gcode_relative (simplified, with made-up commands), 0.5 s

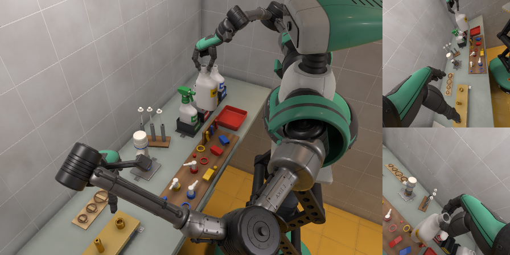R 355 -190 1238, 2 1 -100, 100 1 2, 18, tips 15 31 124, 24 64 125, 6 63 126, -10 43 56, -22 41 51. L 438 422 1259, 0 0 -100, -35 94 0, 96, tips 15 12 123, 21 -106 124, 4 -106 125, -13 -107 122, -28 -104 102. Base. Camera 156 784 1823, 19 -72 -67, -97 -24 -2

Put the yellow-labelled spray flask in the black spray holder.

T1 G91 G1 X0.5 Y-115.0 Z-17.3 A0.2 B-0.2 C-0.5 S2.7
